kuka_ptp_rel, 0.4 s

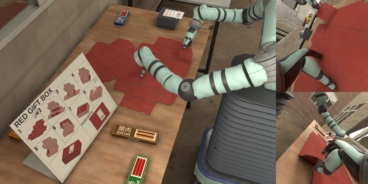R joints 21 44 -18 116 101 -71 -23, 420 -135 67, 12 31 -94, 24 91 33, 10, tips 14 25 86, 14 58 92, 5 37 62. L joints 61 24 -43 62 98 -70 -46, 590 31 11, 22 -3 -98, 2 100 -3, 81, tips 11 11 103, 18 -89 104, 4 -90 105. Torso joints 219. Base. Camera 249 1127 1033, 23 -66 -72, -94 -33 0

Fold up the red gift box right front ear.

R: PTP_REL {A1 4.03, A2 -4.44, A3 -4.57, A4 1.19, A5 -7.49, A6 0.36, A7 6.97}
R: GRIP(10.8)
R: SET_thumb({thumb_x -0.1, thumb_y -2.1, thumb_z 3.2})
L: GRIP(73.6)
L: SET_thumb({thumb_x 0.5, thumb_y -0.9, thumb_z 0.3})
